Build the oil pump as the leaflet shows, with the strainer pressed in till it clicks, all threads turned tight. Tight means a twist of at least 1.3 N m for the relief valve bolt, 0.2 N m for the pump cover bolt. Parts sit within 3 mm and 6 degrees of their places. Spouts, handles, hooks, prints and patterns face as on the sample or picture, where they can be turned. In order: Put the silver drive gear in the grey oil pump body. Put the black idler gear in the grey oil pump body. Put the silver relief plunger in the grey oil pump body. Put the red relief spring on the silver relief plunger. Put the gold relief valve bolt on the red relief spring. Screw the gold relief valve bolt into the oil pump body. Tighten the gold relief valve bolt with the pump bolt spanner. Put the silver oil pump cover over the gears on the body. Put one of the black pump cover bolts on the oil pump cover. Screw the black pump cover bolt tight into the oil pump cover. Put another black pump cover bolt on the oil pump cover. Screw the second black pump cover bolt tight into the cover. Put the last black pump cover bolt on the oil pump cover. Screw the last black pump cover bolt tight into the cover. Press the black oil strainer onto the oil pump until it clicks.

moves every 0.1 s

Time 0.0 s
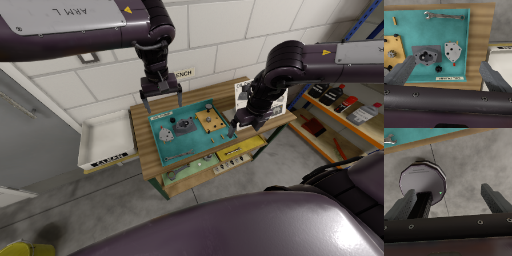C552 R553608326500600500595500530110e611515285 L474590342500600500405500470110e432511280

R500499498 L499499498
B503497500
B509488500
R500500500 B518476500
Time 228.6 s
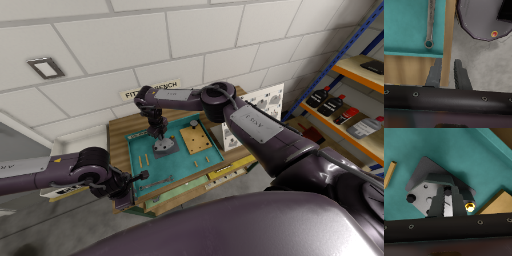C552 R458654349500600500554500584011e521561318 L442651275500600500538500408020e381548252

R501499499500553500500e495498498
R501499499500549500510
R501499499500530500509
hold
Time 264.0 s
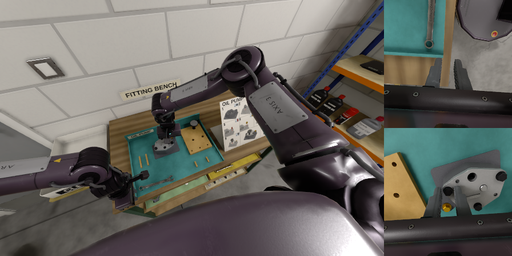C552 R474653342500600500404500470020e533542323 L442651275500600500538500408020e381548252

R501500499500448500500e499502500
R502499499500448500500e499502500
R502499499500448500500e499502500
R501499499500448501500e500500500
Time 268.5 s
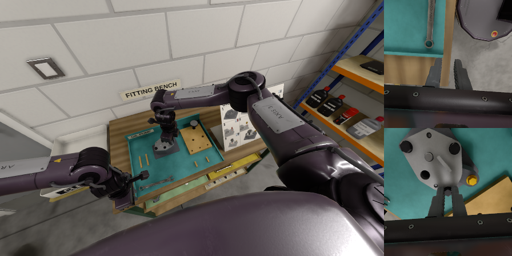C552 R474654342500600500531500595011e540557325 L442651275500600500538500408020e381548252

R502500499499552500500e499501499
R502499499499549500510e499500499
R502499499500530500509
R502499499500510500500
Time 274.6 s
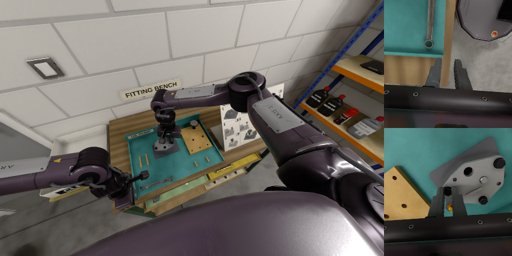C552 R474654342500600500401500516011e541557325 L442651275500600500538500408020e381548252

R501499499500552500500e498500499
R501499499500551500500e498501499
R501499499500551500500e498500499
R501499499500552500500e498498499
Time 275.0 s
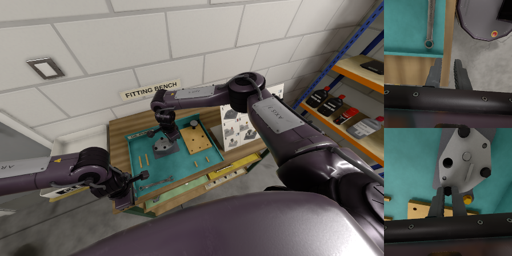C552 R474654342500600500434500575011e540557325 L442651275500600500538500408020e381548252

R501500499500552500500e498500499
R501500499500552500500e498501499
R501500499500552500500e498501499
R501499499500552500500e499501499
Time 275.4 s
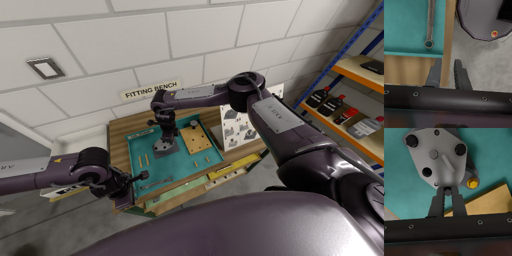C552 R474654342500600500519500598011e540557325 L442651275500600500538500408020e381548252

R501499499500548500510
R501499499500529500509
R501499499500510500500
hold
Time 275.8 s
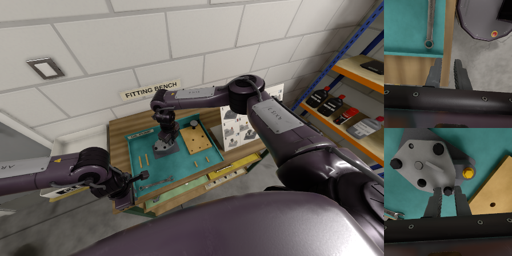C552 R474654342500600500553500585020e541559325 L442651274500600500538500408020e381548252

hold
hold
R502500499
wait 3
R501499499500476500500e495492500
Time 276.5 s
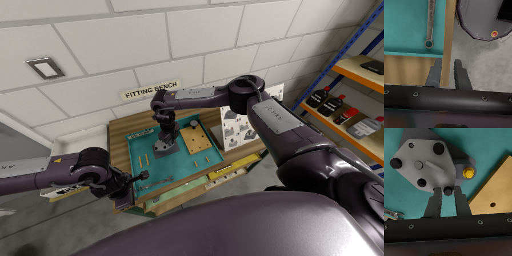C552 R474654342500600500552500585020e541559325 L442651275500600500538500408020e381548252

R501499499500453500500
R501498500500447501500
R501499499500446501500e494485500
R501499499500446500500
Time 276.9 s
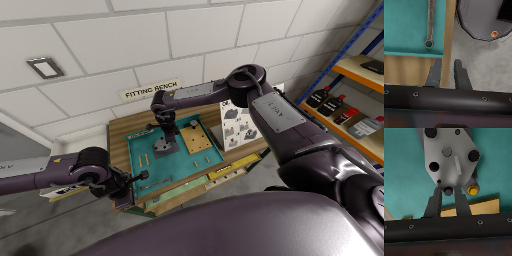C552 R474654341500600500478500598020e539552325 L442651275500600500538500408020e381548252

R501499500500446500500
R501499500500446500500
R501499499500446500500e490484497
R502499499500446501500
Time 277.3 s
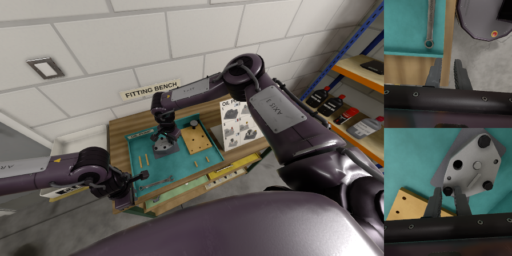C552 R474654342500600499408500540020e535546324 L442651275500600500538500408020e381548252

R501499499500446501500
R501500499501446500500e495495498
R501499499501446500500e497499499
R502499499500446500500e499502500
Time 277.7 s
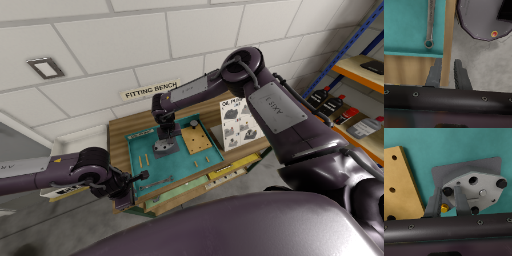C552 R474654342500600500409500458020e534542323 L442651275500600500538500408020e381548252

R502499499500446500500e499503500
R502500499500446500500e499503500
R501500499500446501500e499503500
R501499499500446501500e499502500
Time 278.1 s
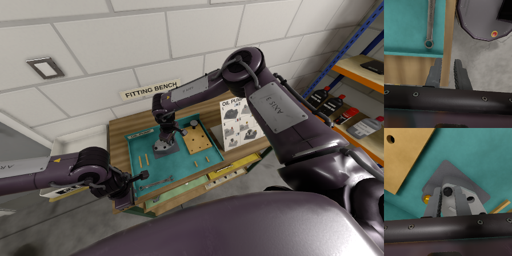C552 R474654342500600500470500405020e534542323 L442651275500600500538500408020e381548252

R501499499500445500500e499501500
R501499500500445500500e496501499
R501499500500450500500e497499499
R501499499500470500500
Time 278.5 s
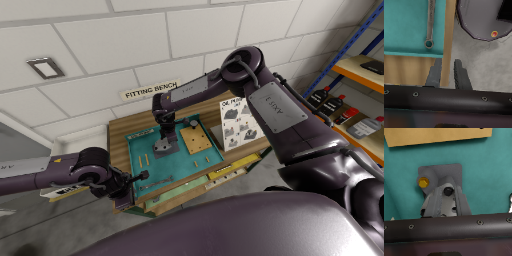C552 R474654342500600500544500410020e534542323 L442651275500600500538500408020e381548252

R501500499500490500500
hold
R502499499500500500480
hold
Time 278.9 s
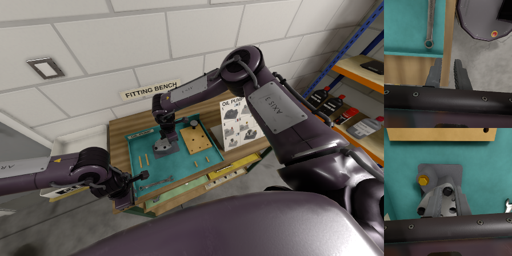C552 R474654341500600500548500412020e533542323 L442651275500600500538500408020e381548252

hold
R501499500
hold
hold
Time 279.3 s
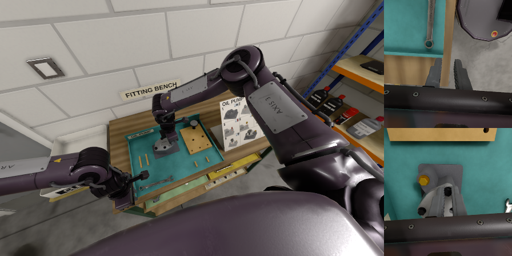C552 R474654342500600500548500412011e533542323 L442651275500600500538500408020e381548252

R501499499500504500500
R501499499500523500500
R501499499500544500500
R501499499500553500500
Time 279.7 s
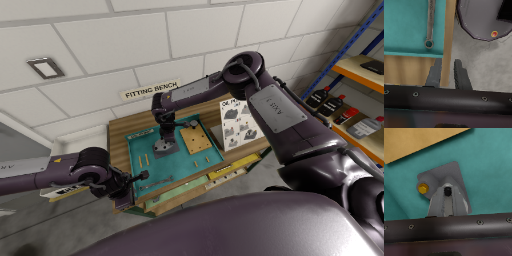C552 R474654342500600500504500400011e535545324 L442651274500600500538500408020e381548252

R501499499500554500500
R501499499500554500500
R501499499500554500500
R501499499500554500500
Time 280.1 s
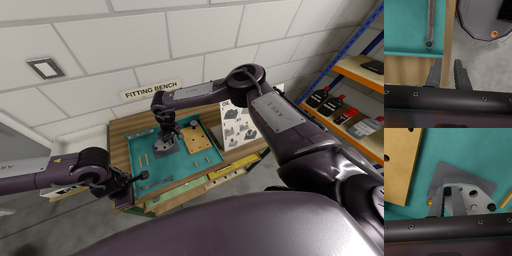C552 R474654341500600500428500430011e539552325 L442651274500600500538500408020e381548252

R501499499500554500500
R501499499500554500500
R501499499500554500500e498507500
R501499499500554500500e499501499
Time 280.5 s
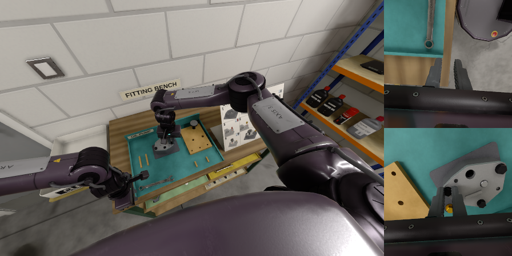C552 R474654342500600500400500506011e540557325 L442651274500600500538500408020e381548252

R501499499500554500500e496500500
R501499499500554500500e496501500
R501499499500554500500e499501499
R502499499500554500500e497502500
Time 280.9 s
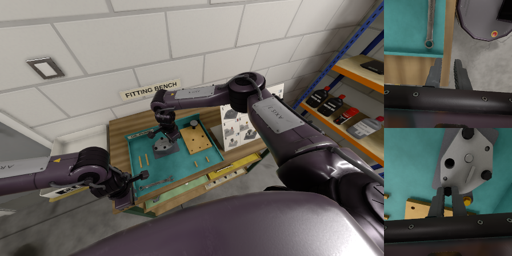C552 R474654342500600500430500571011e540557325 L442651275500600500538500408020e381548252

R502499499500554500500e497502500
R502499499499554500500e496500500
R502499499499554500500e496501500
R502499499500554500500e496501500
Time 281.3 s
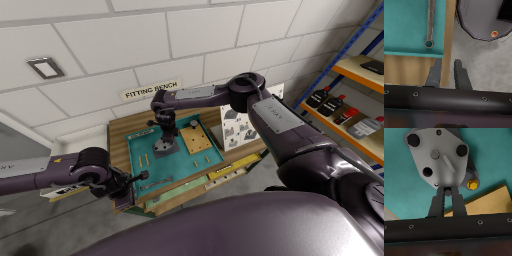C552 R474654342500600500516500599011e541558325 L442651274500600500538500408020e381548252

R502499499500551500510e496499500
R502499499499532500509
Re498497499
R502499499500501500500
